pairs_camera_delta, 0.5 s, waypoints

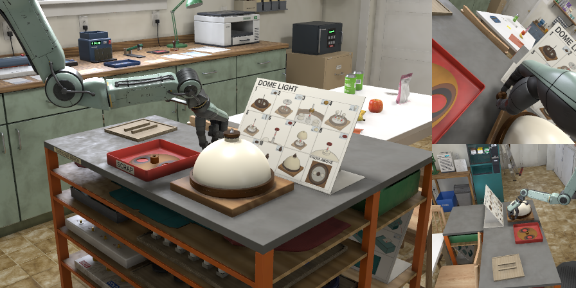R -20 7 1658, 1 95 31, 60 -26 76, 9, tips 19 36 148, 21 76 150, 9 53 76, -13 50 69. Base. Camera 606, -1 -95 -31

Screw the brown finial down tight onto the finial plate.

position x=+14 y=-74 z=-68 rotation rx=+0.0 ry=-7.9 rz=-2.4 grip=-9 thumb thumb_x=+2 thumb_y=+11 thumb_z=-3 index index_x=+1 index_y=-11 index_z=-3 middle middle_x=+0 middle_y=+0 middle_z=-1 ring ring_x=+0 ring_y=+0 ring_z=-1 | base forward=+0 left=+0 turn_left=+0.0
